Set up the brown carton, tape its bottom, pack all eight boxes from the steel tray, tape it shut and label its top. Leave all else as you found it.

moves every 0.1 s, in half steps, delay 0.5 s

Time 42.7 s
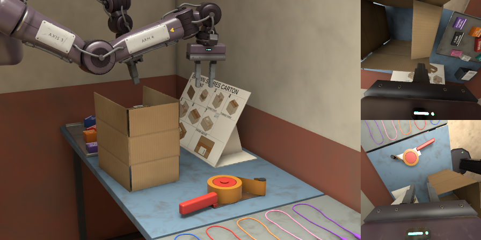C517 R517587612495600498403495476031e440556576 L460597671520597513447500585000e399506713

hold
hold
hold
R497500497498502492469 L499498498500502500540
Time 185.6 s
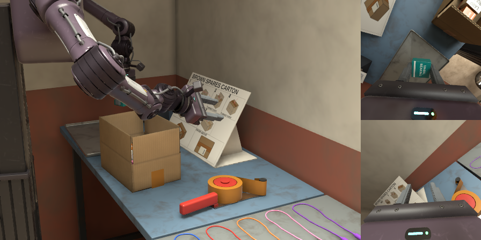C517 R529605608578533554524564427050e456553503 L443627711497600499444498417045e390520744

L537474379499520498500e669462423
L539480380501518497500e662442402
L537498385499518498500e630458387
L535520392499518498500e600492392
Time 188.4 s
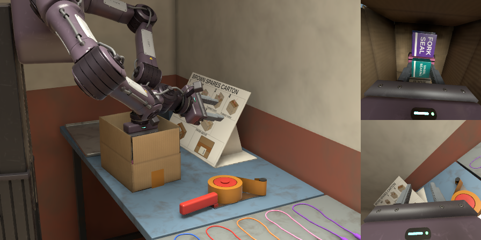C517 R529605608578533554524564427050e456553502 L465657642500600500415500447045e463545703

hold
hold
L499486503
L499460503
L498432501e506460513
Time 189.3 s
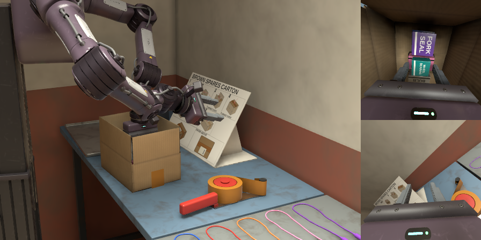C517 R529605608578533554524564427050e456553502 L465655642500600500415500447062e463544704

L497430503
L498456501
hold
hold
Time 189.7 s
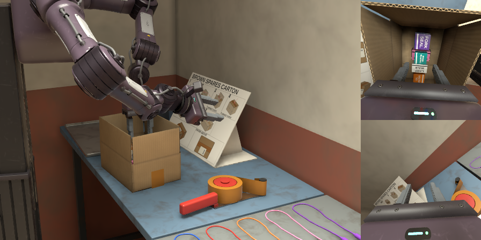C517 R529605608578533554524564427050e456553502 L465635642500600500415500447062e464534708

hold
B499504500
B494515500
L496498506 B488529499
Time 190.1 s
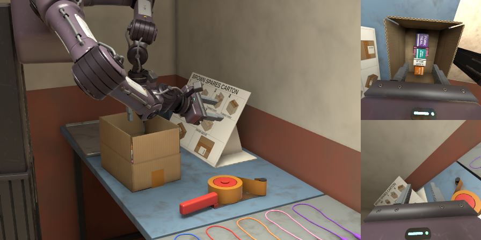C517 R529605608578532554524564427050e456553502 L465621642500600500415500447062e464525710

B483540499
B481546500
B481545500
B485538499
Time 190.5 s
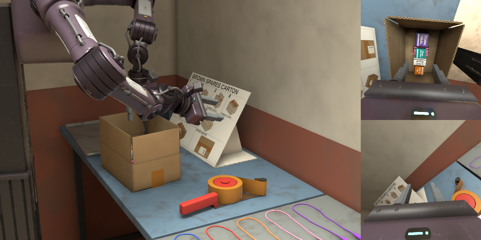C517 R529605608578532554524564427050e456553503 L465622643500600500415500447062e464525711

B490524499
hold
hold
hold
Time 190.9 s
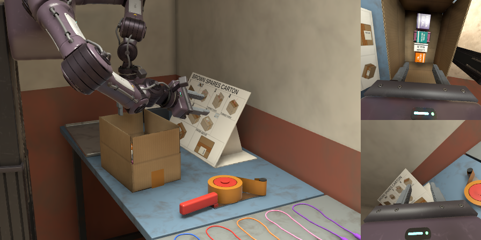C517 R517604626578532554524564427050e447553518 L453621661500600500415500447062e454525726

hold
hold
hold
hold
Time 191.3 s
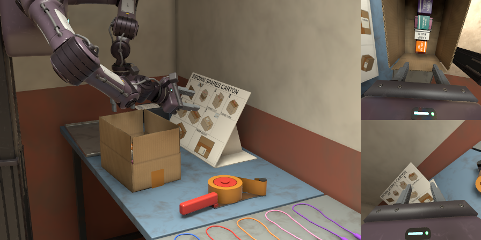C517 R513605634578533554524563426050e439552528 L449621669500600499415500447062e448525735

hold
hold
hold
R481512487503498516460 L503496501500516500540
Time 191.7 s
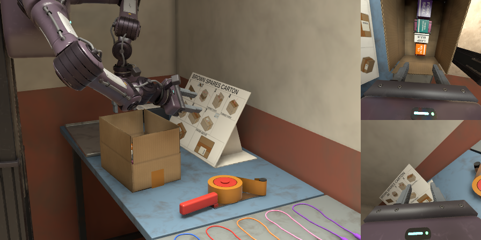C517 R514605632578533554524564427050e440553527 L449621667500600500415500447062e449525735

R464526478507494534460 L509494508500536500540
R455534470509494549460 L511492509500556500540
R452538467511496566500 L514492510500574500540
R452538461510500577463 L516494510499584498540e501474502
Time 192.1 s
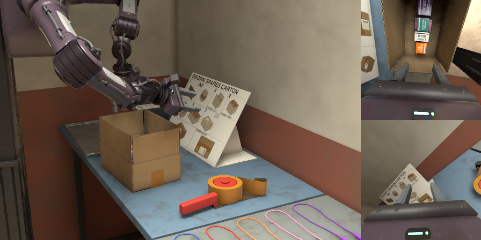C517 R513605633578533554524564427050e440553527 L449621667500600500415500447062e448525735

R453536458507506582500 L516496510499588498540e502472499
R453534458504510585500 L516498510500588500540e503476495
R454530460500514584500 L514500510500588500540
R451530459493518584500 L513500506500584500538
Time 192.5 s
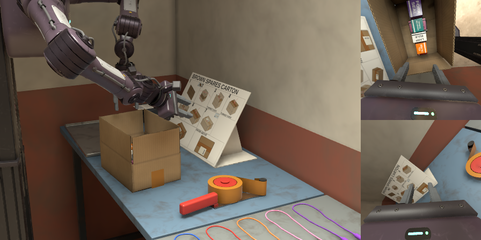C517 R506611627564550559506573432030e437546522 L452620668500600500402500478062e449523735

R451526459486520582500 L512500505500576500500
R454524460483522577500 L511500501500558500500
R459522465480520567500 L509500501499538498500
R466520471483514552500e543512535 L503500501499520498500
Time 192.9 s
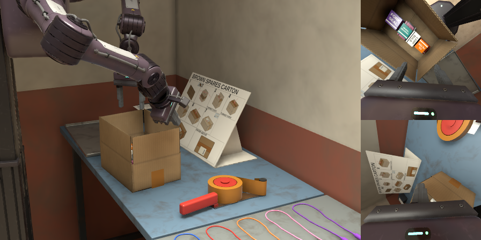C517 R496619618527575560458565437000e436537519 L456620670500600500410500544079e449517735

R472514479488510533500
R484506490493504517500
R491500499496500506500
hold
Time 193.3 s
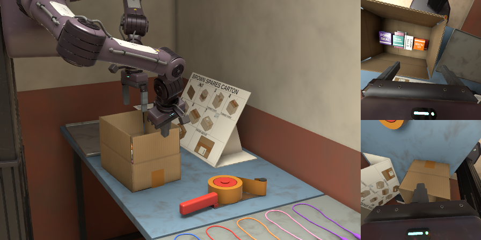C517 R486625608488585551421522443000e443539523 L459620670500600500443500582110e450514734

hold
hold
hold
R497500505
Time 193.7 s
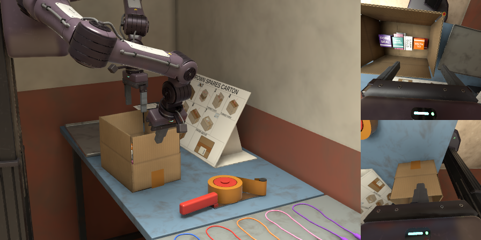C517 R482628604472584546415500448000e449541528 L459620670500600500448500585110e450514734

hold
R497498503
hold
hold
R490518514 L499518504
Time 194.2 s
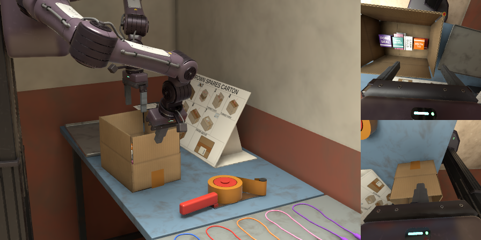C517 R482628604472585545415500447000e449541528 L459620670500600500447500585110e450514734

R481536527 L499538504e507518489
R476544537500502500500 L502544499
R477538539 L508536491500502500500
R473522540 L515524476
R470508545 L525512460
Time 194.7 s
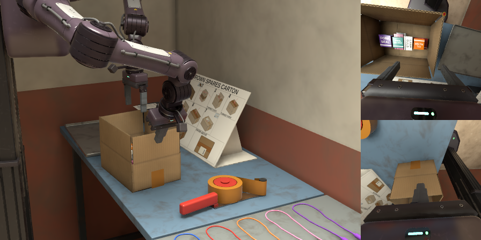C517 R482628605472585545415500447000e449541528 L459620670500600500447500585110e450514734

R468514546 L525512454
R467524548502500499500 L525518454
R469536541 L522528457
R477540533 L521538462
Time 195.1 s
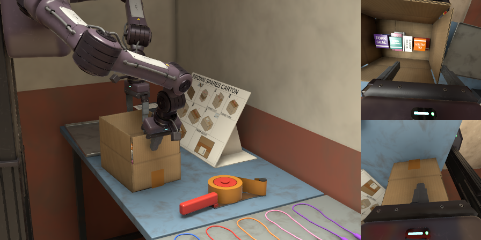C517 R477638613472585545415499448000e450547532 L461629669500600500448500586110e451518731

R484528522 L517548467
R490514514 L512554473
R492508509 L505552484
L502546493e500526479
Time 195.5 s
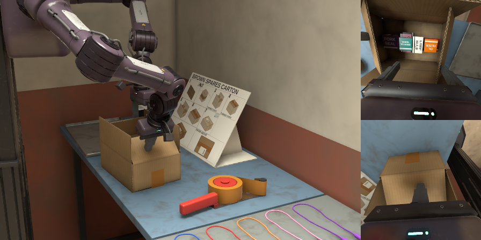C517 R472642622473585545414500449000e451551535 L467633660500600501448499586110e456522721

L497528499
hold
hold
L496502501
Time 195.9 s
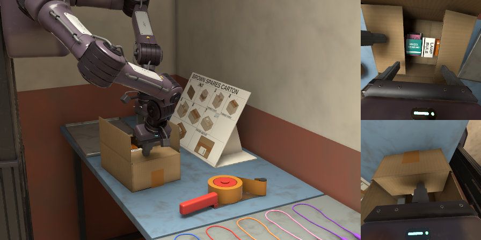C517 R470647625473585545414500448000e452554538 L471644653500600501448499586110e458530712

R499498496
R504486473
R510470444
R512456419501502496500
R504448406503504489500
